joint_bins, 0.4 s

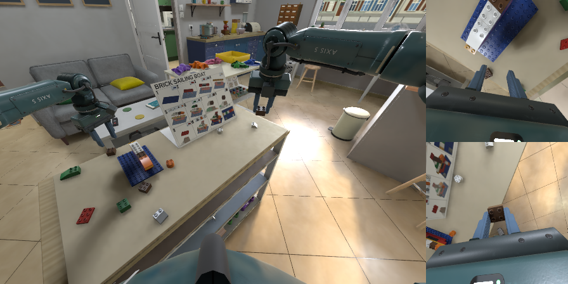R joints 111 27 -105 72 -80 84 -123, 594 -167 251, 21 -4 -98, -24 -97 -1, 30. L joints 95 48 -99 60 -84 87 -102, 569 404 136, 0 0 -100, -92 40 0, 45. Torso joints 347. Base. Head 0 40. Camera 114 0 504, 76 0 -64, 0 -100 0

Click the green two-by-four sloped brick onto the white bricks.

128 128 128 128 128 128 128 0 120 161 127 129 125 118 198 105 128 128 128 128 128 128
